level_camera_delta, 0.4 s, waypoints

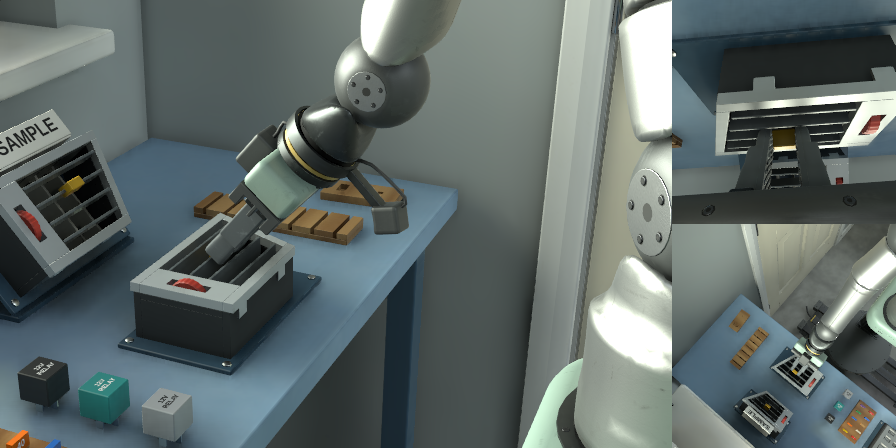R -89 417 893, -59 77 24, -38 1 -93, 19. Base. Camera 487, 1 41 91, 100 -2 0

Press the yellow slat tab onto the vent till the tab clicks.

R499507500500500500481 B500500500
